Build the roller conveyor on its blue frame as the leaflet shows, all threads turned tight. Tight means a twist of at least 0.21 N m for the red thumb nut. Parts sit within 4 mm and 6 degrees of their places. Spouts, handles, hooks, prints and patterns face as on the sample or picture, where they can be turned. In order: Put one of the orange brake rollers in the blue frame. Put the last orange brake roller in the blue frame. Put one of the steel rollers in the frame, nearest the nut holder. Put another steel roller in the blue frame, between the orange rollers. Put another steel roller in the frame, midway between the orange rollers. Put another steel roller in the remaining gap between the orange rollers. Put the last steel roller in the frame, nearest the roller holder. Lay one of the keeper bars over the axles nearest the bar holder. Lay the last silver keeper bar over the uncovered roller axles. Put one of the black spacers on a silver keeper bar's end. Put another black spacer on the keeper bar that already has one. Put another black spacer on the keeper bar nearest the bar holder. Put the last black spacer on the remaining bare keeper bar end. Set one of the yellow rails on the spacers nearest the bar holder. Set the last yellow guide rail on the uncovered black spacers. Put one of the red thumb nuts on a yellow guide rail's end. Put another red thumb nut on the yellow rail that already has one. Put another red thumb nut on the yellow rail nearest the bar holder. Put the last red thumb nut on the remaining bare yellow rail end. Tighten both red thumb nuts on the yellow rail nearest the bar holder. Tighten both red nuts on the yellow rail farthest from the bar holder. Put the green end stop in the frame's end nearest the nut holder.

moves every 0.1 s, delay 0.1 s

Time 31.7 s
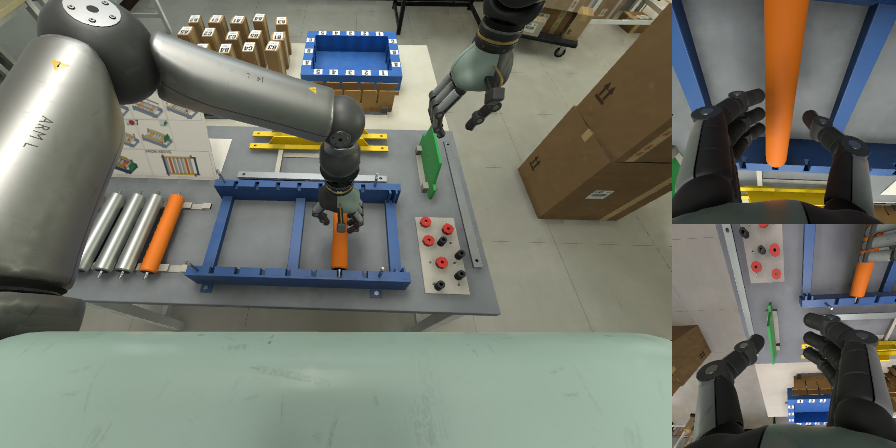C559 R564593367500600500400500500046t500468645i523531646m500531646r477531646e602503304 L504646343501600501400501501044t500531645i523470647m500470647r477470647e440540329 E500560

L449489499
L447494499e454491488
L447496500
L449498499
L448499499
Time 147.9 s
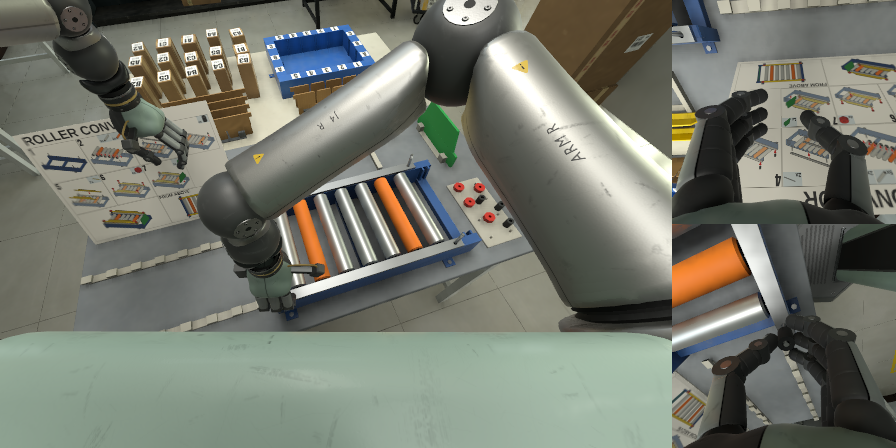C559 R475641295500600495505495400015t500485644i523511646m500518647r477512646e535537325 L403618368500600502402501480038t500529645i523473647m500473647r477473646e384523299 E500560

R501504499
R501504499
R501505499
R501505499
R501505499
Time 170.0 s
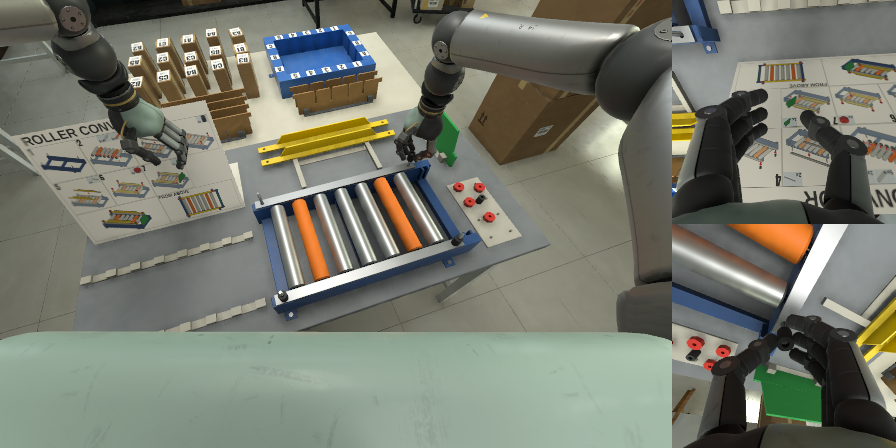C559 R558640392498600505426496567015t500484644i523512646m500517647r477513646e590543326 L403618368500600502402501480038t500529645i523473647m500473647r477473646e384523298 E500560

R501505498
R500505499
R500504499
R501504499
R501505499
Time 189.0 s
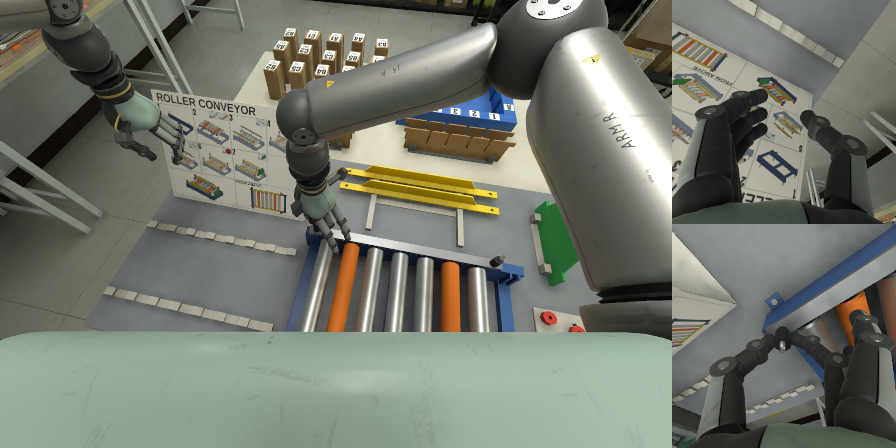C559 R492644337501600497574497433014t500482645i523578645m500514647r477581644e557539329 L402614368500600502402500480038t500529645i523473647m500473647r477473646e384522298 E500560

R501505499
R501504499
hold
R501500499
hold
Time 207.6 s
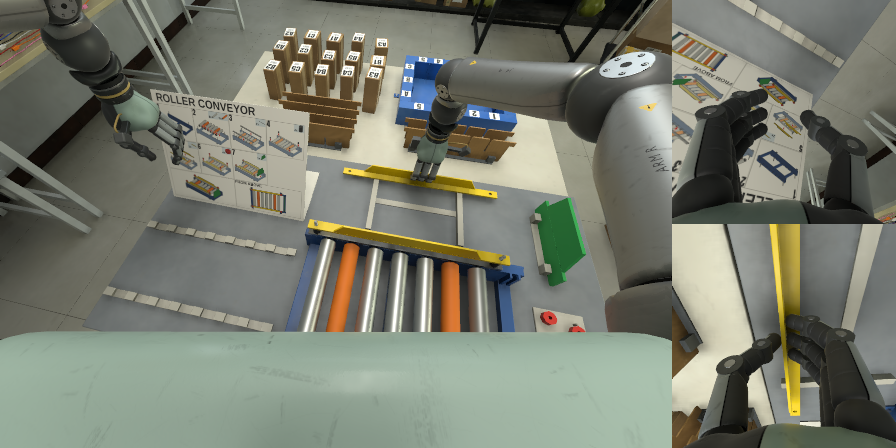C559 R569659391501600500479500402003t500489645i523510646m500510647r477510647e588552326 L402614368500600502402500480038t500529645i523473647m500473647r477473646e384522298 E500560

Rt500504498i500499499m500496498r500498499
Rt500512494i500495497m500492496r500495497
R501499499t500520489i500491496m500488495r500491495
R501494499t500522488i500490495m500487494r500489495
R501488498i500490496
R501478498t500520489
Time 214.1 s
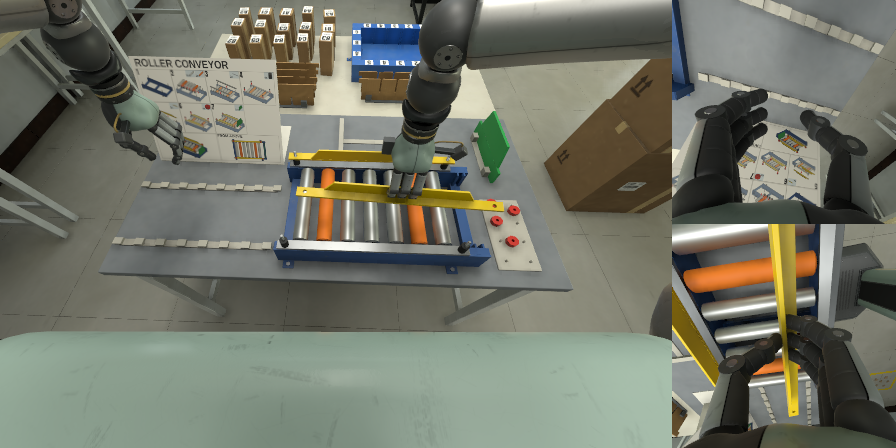C559 R538621345500600494491494401000t500491644i523508646m500508647r477508646e599523317 L402614368500600502402500480038t500529645i523473647m500473647r477473646e384522298 E500560

R476510463498496501500
R481511471498497501500
R490511482
R497509491
R500505498
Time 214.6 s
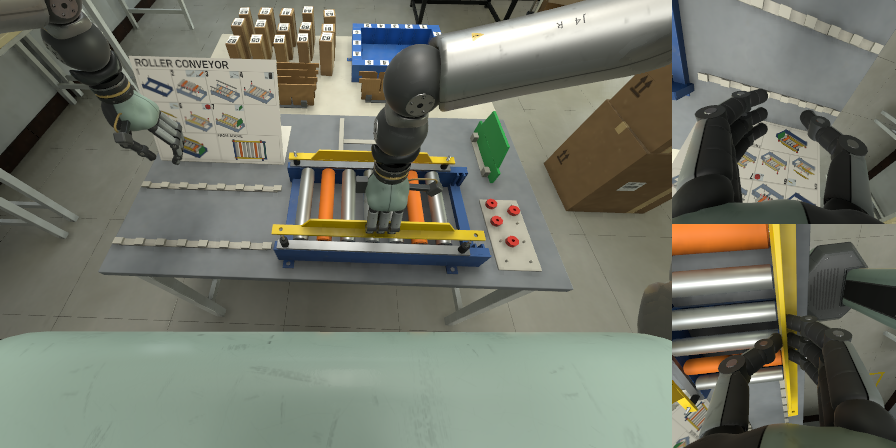C559 R527627328501600491497491400000t500491644i523508646m500508647r477508646e593527322 L402614368500600502402500480038t500529645i523473647m500473647r477473646e384522298 E500560

hold
hold
hold
hold
R501500499499500500500t500518491i500488494r500489495
R501501499498500500500
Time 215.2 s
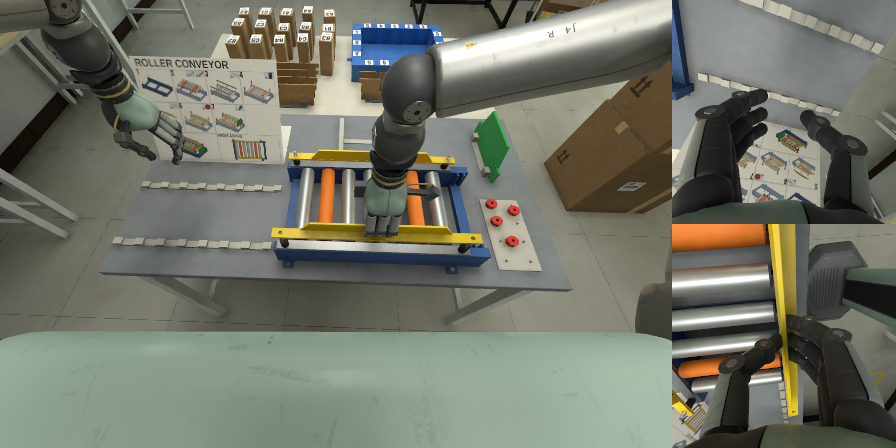C559 R527629328500600491497491400000t500491644i523508646m500508647r477508646e593528322 L402614368500600502402500480038t500529645i523473647m500473647r477473646e384522298 E500560

R501501499498500500500
R501501499498500500500
R501503499
R501504499
R501504499
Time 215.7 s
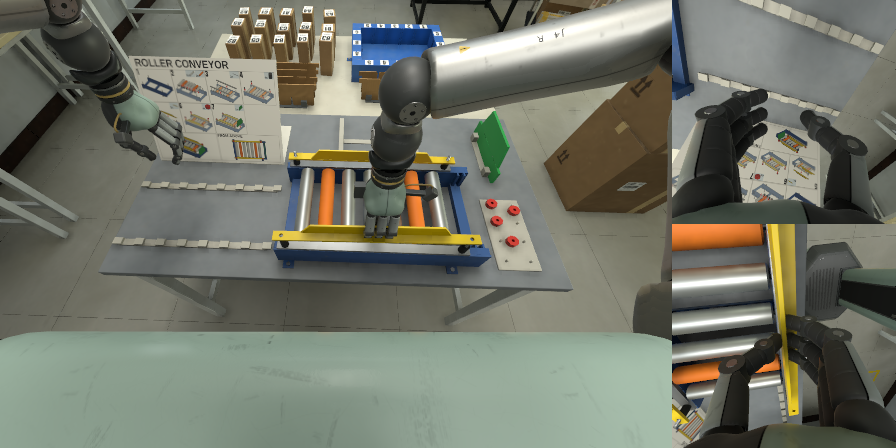C559 R527631328501599487497487401000t500491644i523508646m500508647r477508646e592529323 L402614368500600502402500480038t500529645i523473647m500473647r477473646e384522298 E500560

R501504499
R501504499
R501504498
R501504498
R501504499
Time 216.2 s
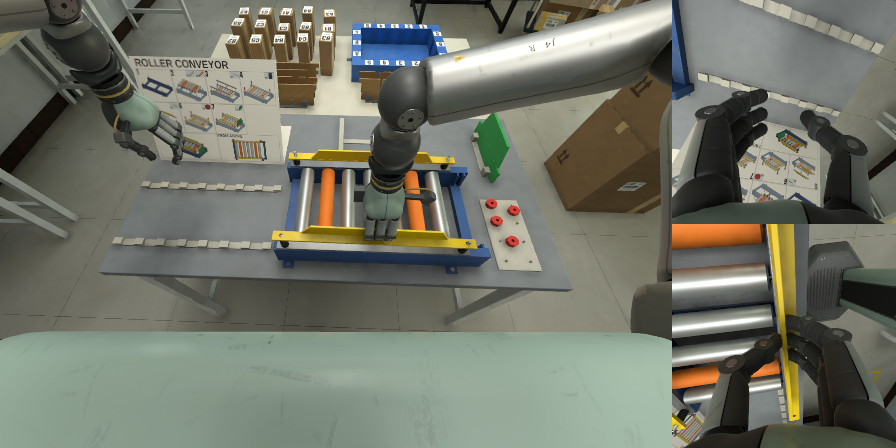C559 R527634328500599487497487401000t500491644i523508646m500508647r477508646e592531323 L402614368500600502402500480038t500529645i523473647m500473647r477473646e384522298 E500560

R501498499
R501498498
hold
hold
hold
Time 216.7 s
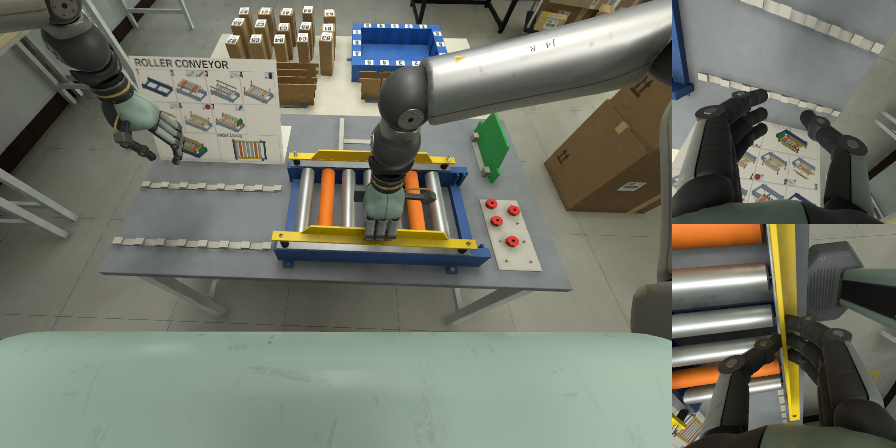C559 R527634328500599487497487401000t500491645i523508646m500508647r477508646e592531323 L402614368500600502402500480038t500529645i523473647m500473647r477473646e384522298 E500560

hold
R501496498502500499500
R500493498503500498500
R500491499503501497500
R500492499503501497500
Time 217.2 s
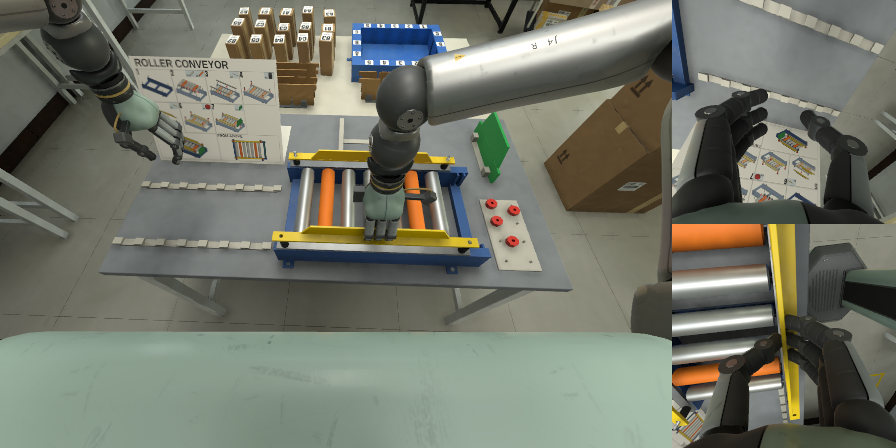C559 R527632327502599490496490401000t500491645i523508646m500508647r477508646e591530323 L402614368500600502402500480038t500529645i523473647m500473647r477473646e384522298 E500560

hold
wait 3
R501498499
R501498499
hold
hold
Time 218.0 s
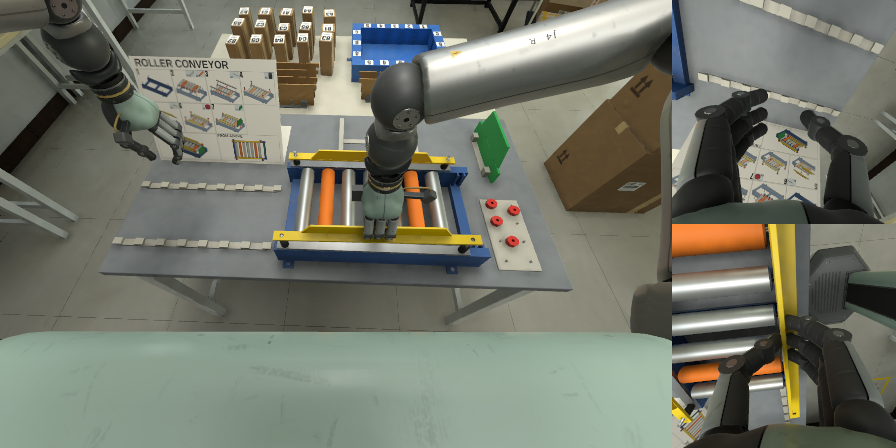C559 R527631328504600492495492400000t500491645i523508646m500508647r477508646e589529323 L402614368500600502402500480038t500529645i523473647m500473647r477473646e384522298 E500560

R502498499
R502498499500500501500
R501499499500500502500
R501499499
R501500499499500501500
R501502499
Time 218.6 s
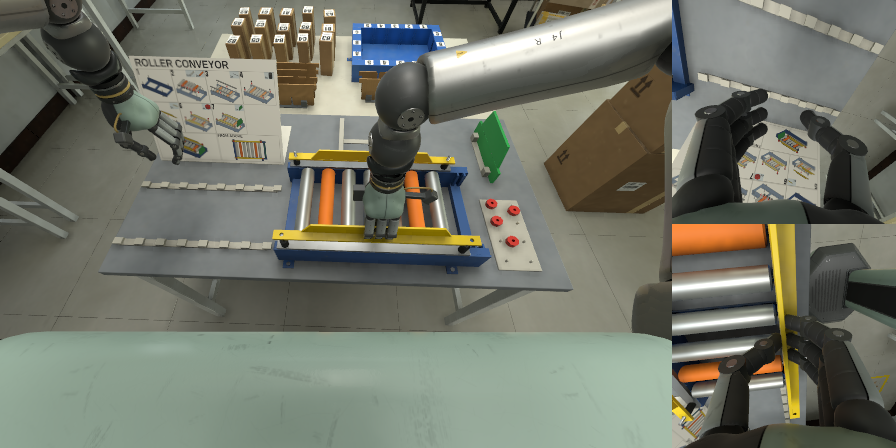C559 R527631328503600492496492400000t500491645i523508646m500508647r477508646e591529323 L402614368500600502402500480038t500529645i523473647m500473647r477473646e384522298 E500560

R501503499t500519490i500490495
R501504498
R501504498
R501504498
R501504499
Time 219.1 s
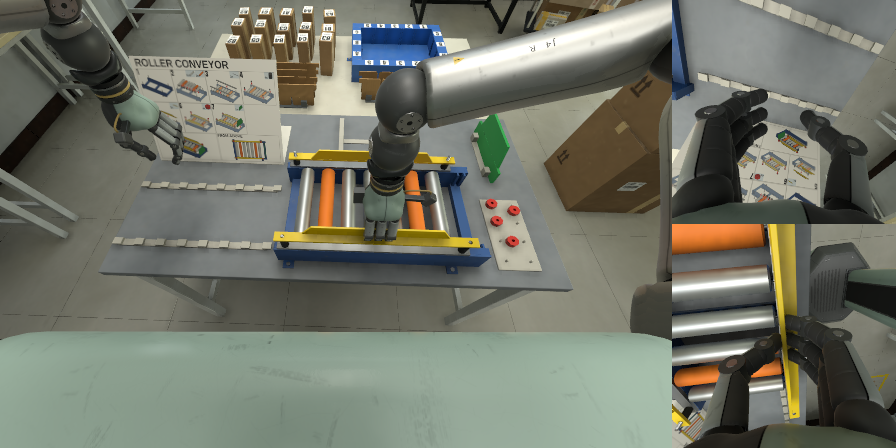C559 R527633327502600491496491400000t500491644i523508646m500508647r477508646e591531323 L402614368500600502402500480038t500529645i523473647m500473647r477473646e384522298 E500560

R501504499
R501504499
R501504499
R501504498
hold
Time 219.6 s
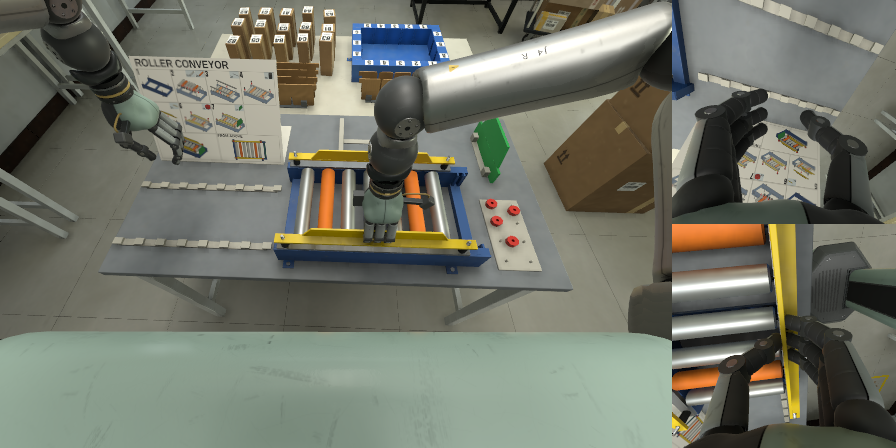C559 R527636328502600491496491400000t500491644i523508646m500508647r477508646e591533324 L402614368500600502402500480038t500529645i523473647m500473647r477473646e384522298 E500560

hold
hold
R501500499t500514494i500493497m500491496r500492497
Rt500504498i500498499m500497499r500498499
Rt500499500i500501500m500501500r500501500
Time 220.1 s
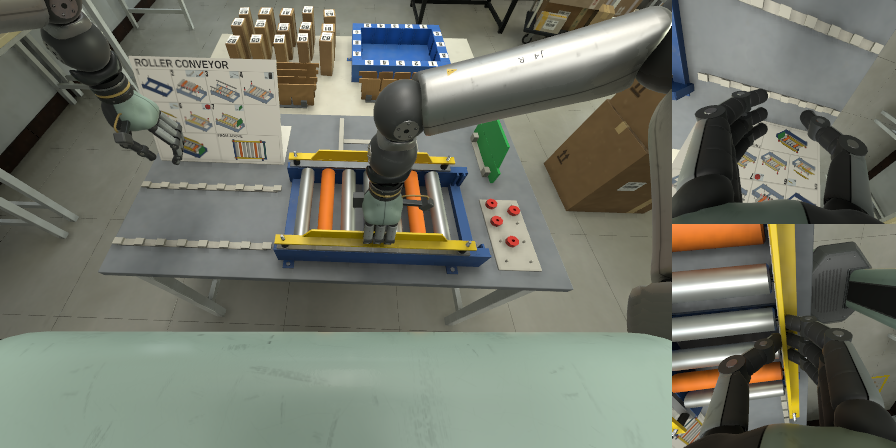C559 R527637328502600491496491400000t500491645i523508646m500508647r477508646e591533324 L402614368500600502402500480038t500529645i523473647m500473647r477473646e384522298 E500560

R501499499
R501498499i500501500m500501500r500501500
R501497499t500500499i500501500m500501500r500501500
R501492498t500497500i500503500m500503500r500503500
R502486499t500494500i500506500m500506500r500505500
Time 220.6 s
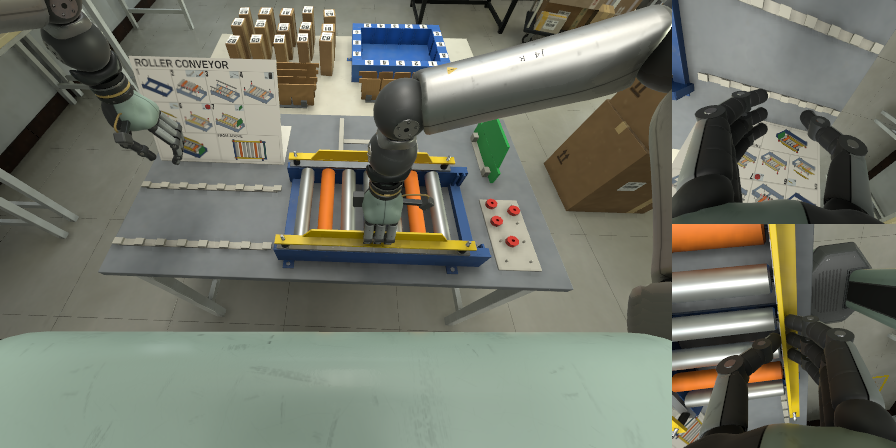C559 R527636328502600491496491400004t500488645i523510646m500510647r477510646e591533324 L402614368500600502402500480038t500529645i523473647m500473647r477473646e384522298 E500560

R506480501t500493500
R513478504501502501500t500498500i500501501m500501500r500501500
R527484510501509501500t500497500i500503501m500503499r500503500
R540493516501517500500t500495500i500506500m500506499r500506500e533497483
R547501519501520500500t500492500i500509500m500509500r500510500e536502481
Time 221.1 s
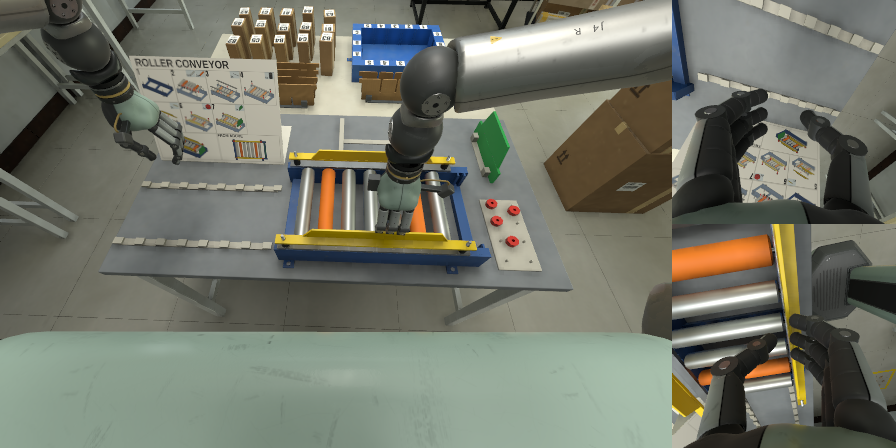C559 R536627331501600492486492401015t500482645i523516647m500515647r477515646e599528320 L402614368500600502402500480038t500529645i523473647m500473647r477473646e384522298 E500560

R548506520502519500500t500490500i500511500m500511500r500511500e534507481
R548509519502517500500t500491500m500509500r500509500e529509482
R548510519501515499500
R548512519501515499500
R548513519502516499500
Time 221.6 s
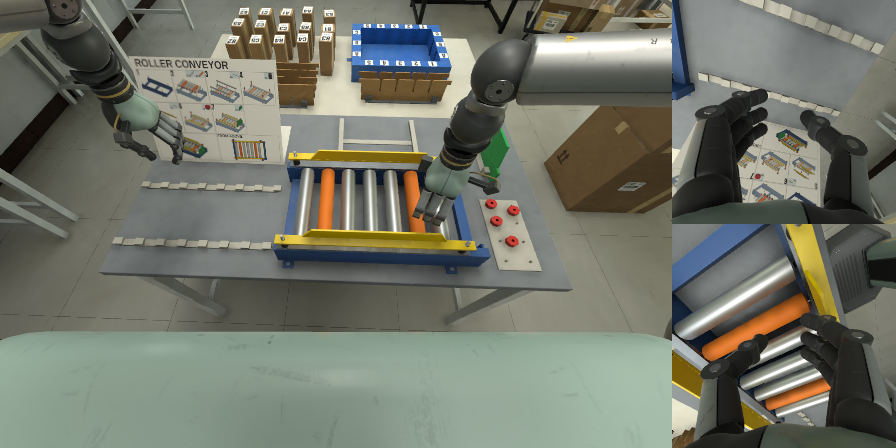C559 R561632343499600494454494411039t500471645i523527647m500528647r477527647e617531309 L402614368500600502402500480038t500529645i523473647m500473647r477473646e384522298 E500560

R547513520502517500500
R547513519502518500500
R547513519502517499500e510507491
R548513519501514499500
R547514519501513499500
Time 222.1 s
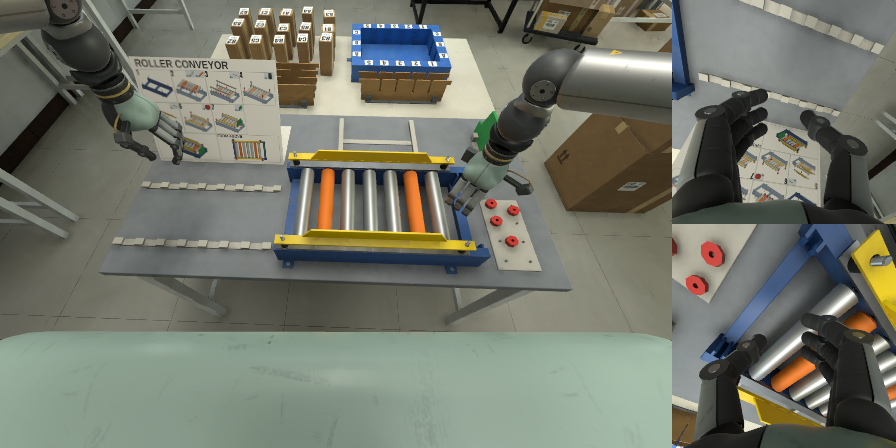C559 R588640354498600497428497430040t500470645i523528647m500528647r477528647e627538301 L402614368500600502402500480038t500529645i523473647m500473647r477473646e383522298 E500560

R546515519501515499500
R545516519502517499500
R544518518502518498500
R541520517501517498500
R533520514501514499500
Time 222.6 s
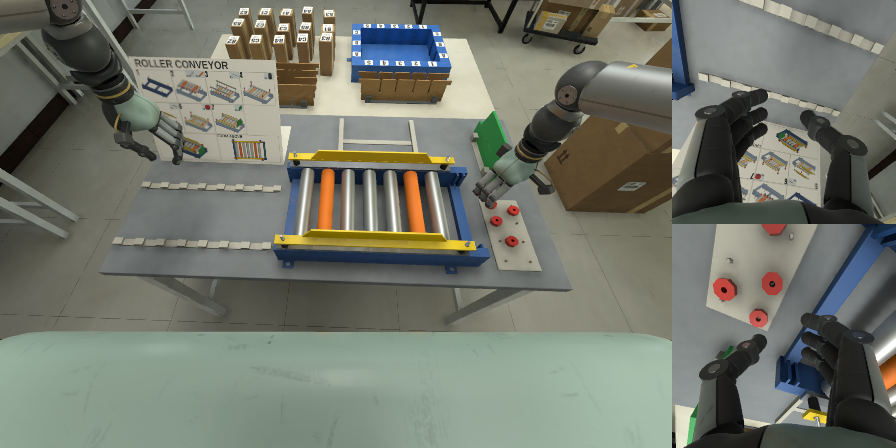C559 R613650365499600499410499456041t500470645i523528647m500528647r477528647e628544300 L402614368500600502402500480038t500529645i523473647m500473647r477473646e383522298 E500560

R520517508501509499500
R508513503
R501507500
hold
hold
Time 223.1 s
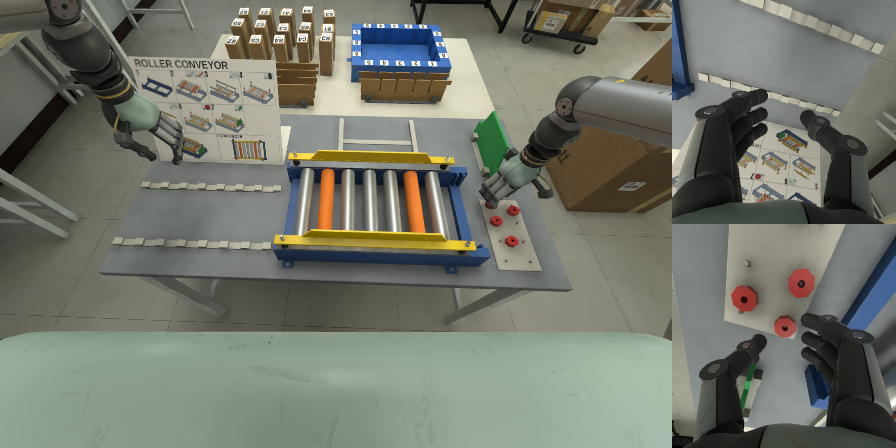C559 R621657368500600500406500465041t500470645i523528647m500528647r477528647e626549303 L402614368500600502402500480038t500529645i523473647m500473647r477473646e383522298 E500560

hold
hold
hold
R499498499
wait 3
R499504499
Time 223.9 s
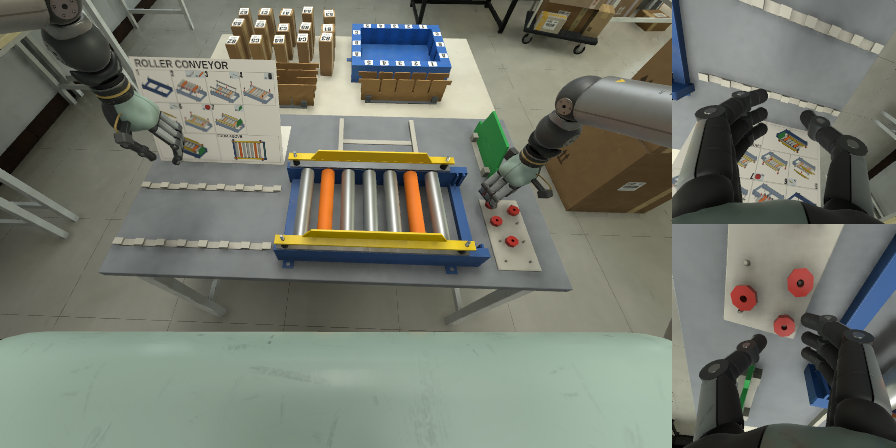C559 R621657368500600500406500465041t500470645i523528647m500528647r477528647e626549303 L402614368500600502402500480038t500529645i523473647m500473647r477473646e383522298 E500560

R499509499
R500513499
R500515498
R500514498
R500510499t500502500i500498500m500498500r500498500
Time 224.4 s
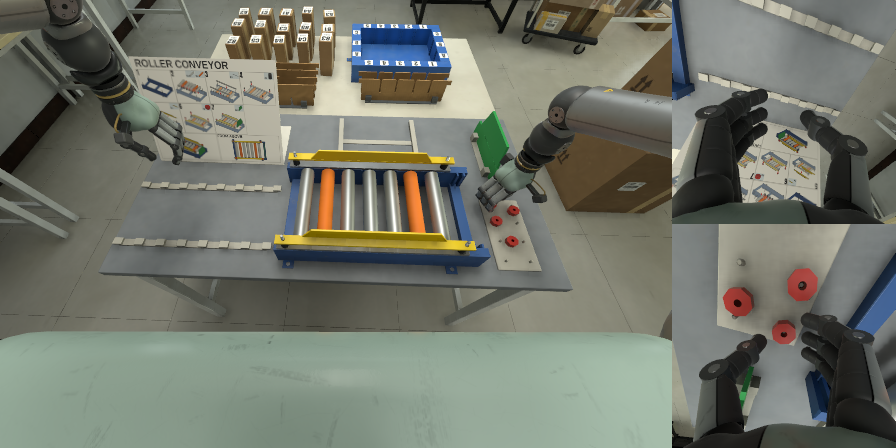C559 R621663368500600500406500465041t500470645i523528647m500528647r477528647e625552304 L402614368500600502402500480038t500529645i523473647m500473647r477473646e383522298 E500560

R500506499t500505500i500495500m500495500r500495500
Rt500509500i500491500m500492500r500492500
R499499499i500495500
Ri500495500m500495500r500495500
Rt500501500i500496500m500499500r500495500
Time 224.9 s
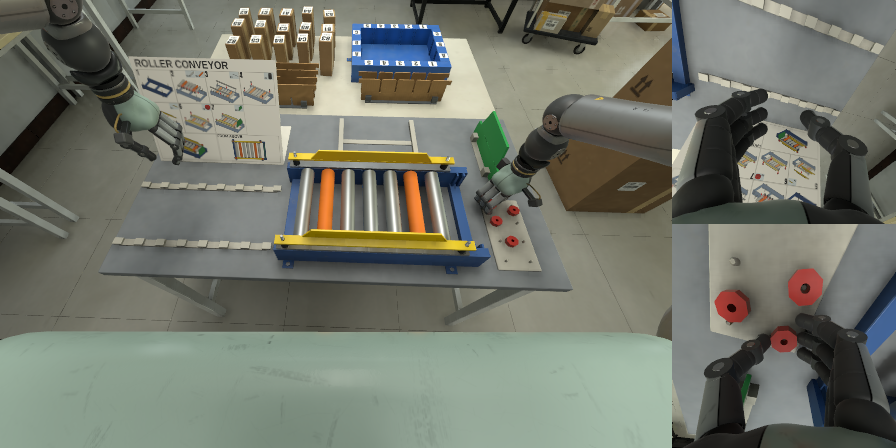C559 R621666368500600500406500465028t500477645i523521647m500522647r477521647e624554305 L402614368500600502402500480038t500529645i523473647m500473647r477473646e383522298 E500560

Rt500503499i500499500m500498499r500499500
Rt500506498i500498499m500496499r500499499
R500493499t500507498
R499486499t500507498i500498499m500494498r500498499
R496477498r500499500
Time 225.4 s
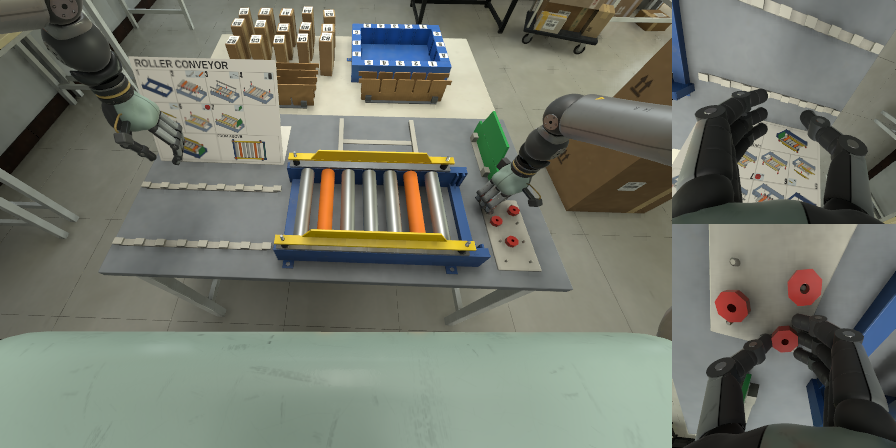C559 R621665368500600500406500465026t500479645i523517646m500523647r477518646e625554304 L402614368500600502402500480038t500529645i523473647m500473647r477473646e383522298 E500560

R492471496500499500500m500493498
R480470493500490500500
R467474490500480501500m500492498
R460479489500472500500
R458483488499466500500
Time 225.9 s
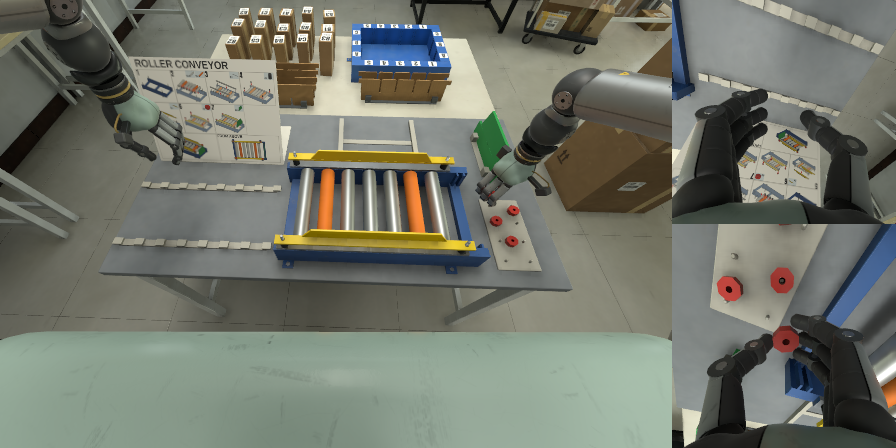C559 R612651366500600500413500452026t500480645i523516646m500523647r477517646e628546301 L402614368500600502402500480038t500529645i523473647m500473647r477473646e383522298 E500560

R457486487499464500500
R457488487499465500500
R455489487499467500500
R454489487500468501500e485489513
R455490486500467501500
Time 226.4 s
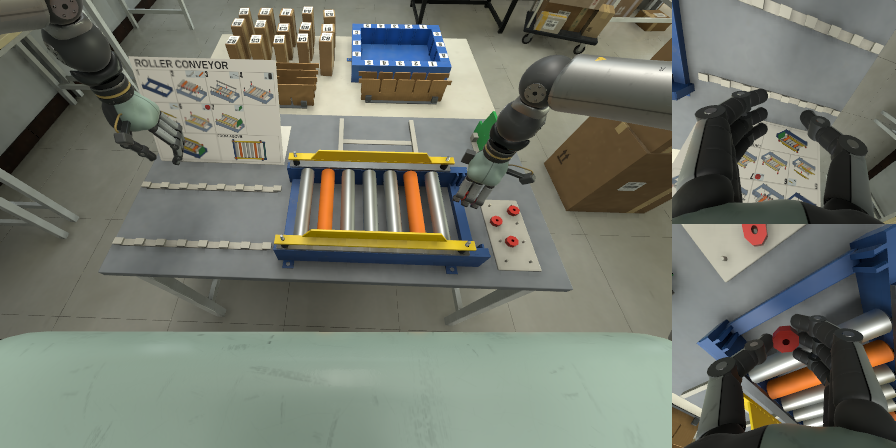C559 R588644359500600499460499408026t500480645i523516646m500523647r477517646e624541304 L402614368500600502402500480038t500529645i523473647m500473647r477473646e383522298 E500560

R456491487499465500500
R458492488499463500500
R459492488500461500500
R460492488500461500500e475488516
R460492488499461500500e473487516
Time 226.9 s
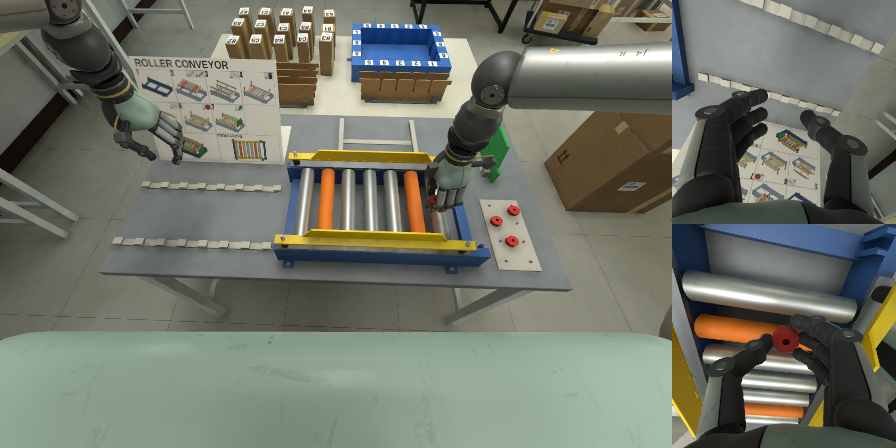C559 R564639353501600499528499404026t500480645i523516646m500523647r477517646e615535311 L402614368500600502402500480038t500529645i523473647m500473647r477473646e384522298 E500560

R460492488499461500500e473489515
R460492488499461500500e470491515
R460492488500461500500e468490514
R460492488500461500500e468488512
R460492488500461500500
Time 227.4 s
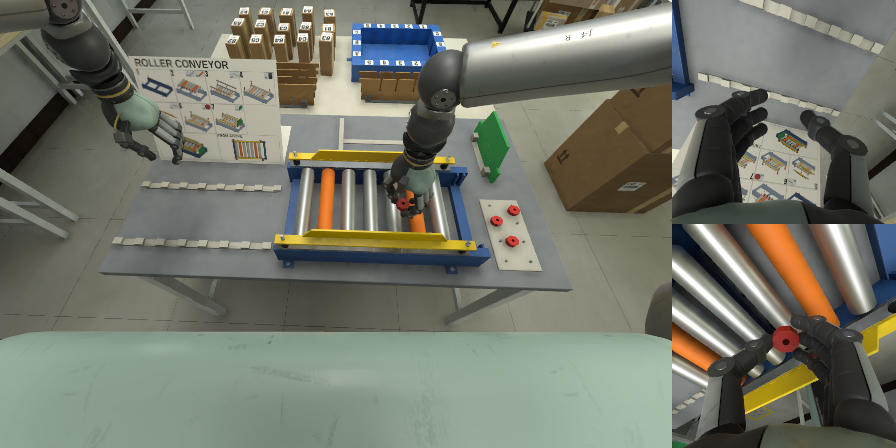C559 R542635347502600499586498448026t500480645i523516646m500523647r477517646e599528319 L402614368500600502402500480038t500529645i523473647m500473647r477473646e384522298 E500560

R461492488499461500500
R460492488500460500500
R460492488500461500500
R459492487500463500500
R458492487500465500500
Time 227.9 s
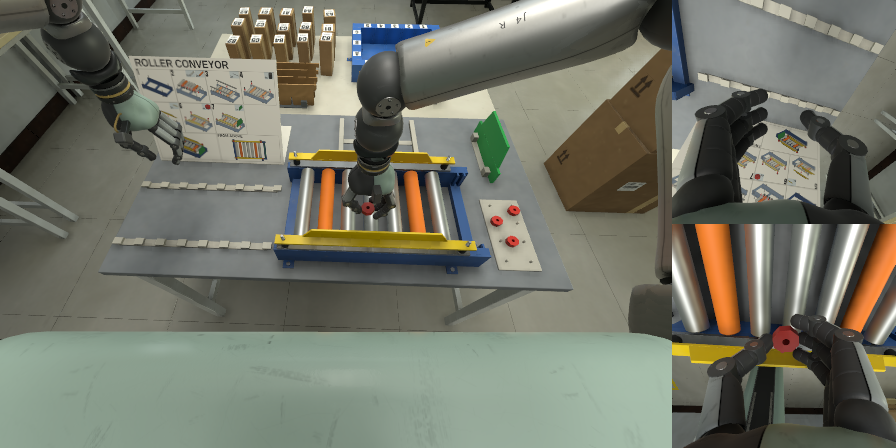C559 R520631341503600501598497521026t500480645i523516646m500523647r477517646e580522324 L402614368500600502402500480038t500529645i523473647m500473647r477473646e384522298 E500560

R456492487500466500500e457490500
R455493486500467500500
R457494486500467500500
R458495487500465501500
R458497488500464501500
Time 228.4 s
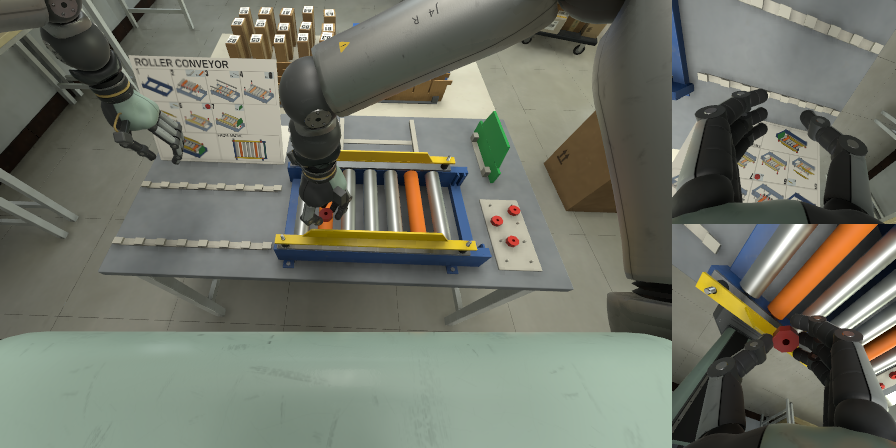C559 R495627334503600502565496576026t500480645i523516646m500523647r477517646e557517324 L402614368500600502402500480038t500529645i523473647m500473647r477473646e384522298 E500560

R459500488501465500500
R462506488501472500500
R467511489500480500500
R480513493500489501500
R494512497
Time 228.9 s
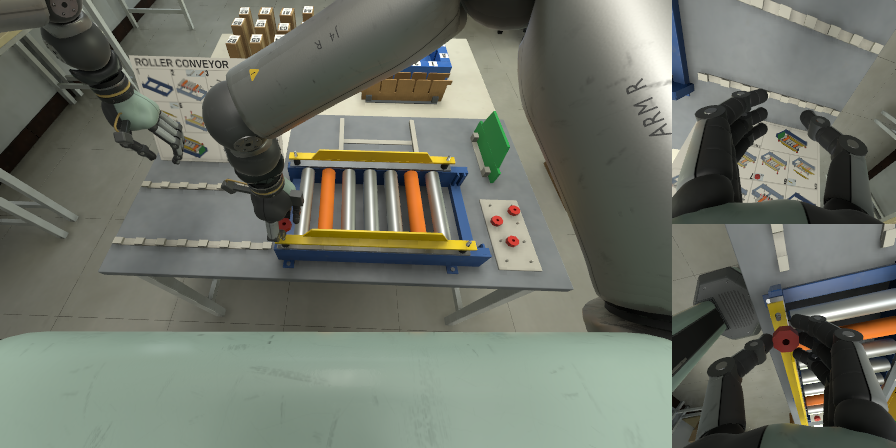C559 R473629328501600504513496599026t500480645i523516646m500523647r477517646e536517319 L403614368500600502402500480038t500529645i523473647m500473647r477473646e384522298 E500560

R500507498
hold
R501499499
hold
hold
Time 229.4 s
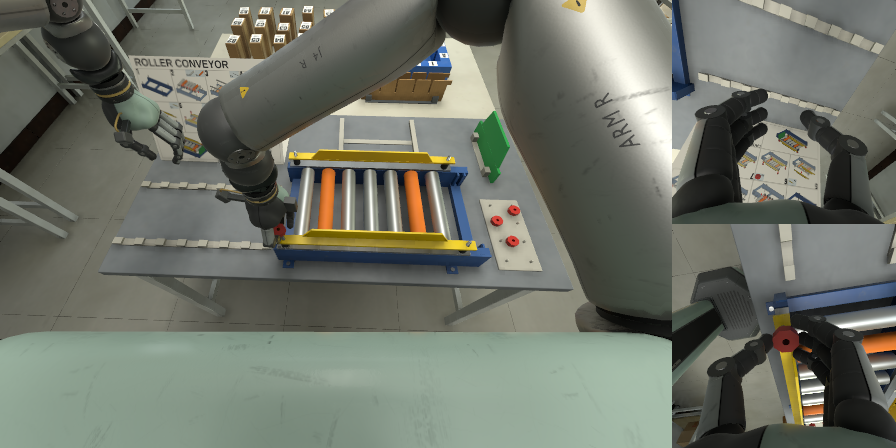C559 R471633327500600504510496599026t500480645i523516646m500523647r477517646e534520319 L403614368500600502402500480038t500529645i523473647m500473647r477473646e384522298 E500560

Rt500504499
R502499500
R503499500
R503499499500500499500
hold
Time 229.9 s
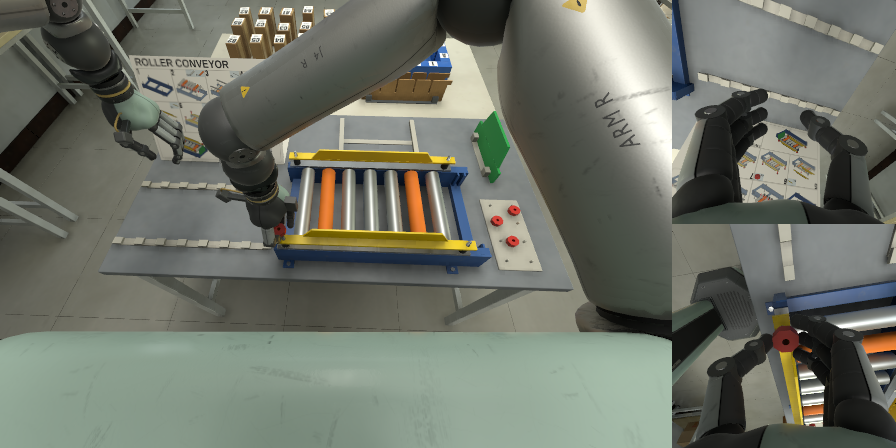C559 R471633328500600504511496599026t500480645i523516646m500523647r477517646e534520320 L403614368500600502402500480038t500529645i523473647m500473647r477473646e384522298 E500560

hold
hold
R501501499500500501500
R502502498499500501500
R503504497499500501500
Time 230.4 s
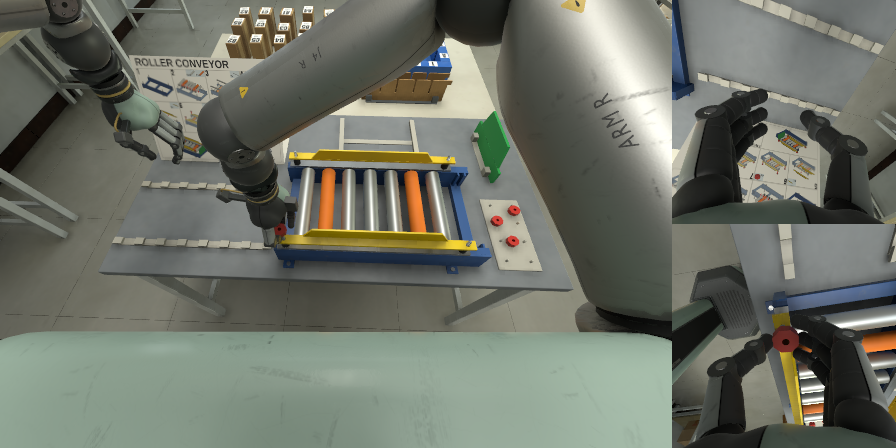C559 R472633328501600504511496599026t500479645i523516646m500523647r477517646e534520320 L403614368500600502402500480038t500529645i523473647m500473647r477473646e384522298 E500560

R502505498
R501505499
R501505499
R501505498
R501504499
